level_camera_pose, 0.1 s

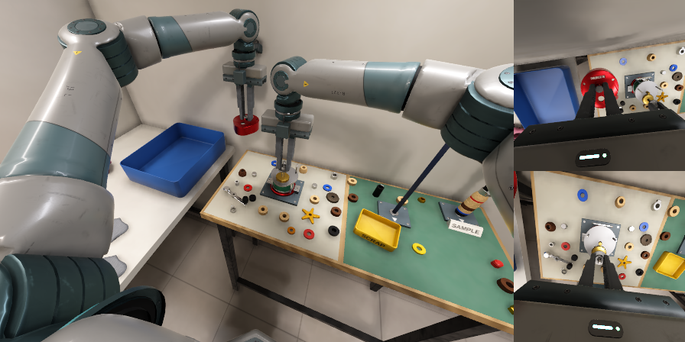R 84 399 464, 4 100 -2, 93 -4 -37, 18. L -37 327 646, 0 100 0, 93 0 -37, 19. Base. Camera 1320, 0 68 74, 100 0 0
R521600366504600498593496463018 L491582411500600500593500463019 B500500500

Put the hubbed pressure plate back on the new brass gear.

R521604366501600500593498463000 L491582411500600500593500463000
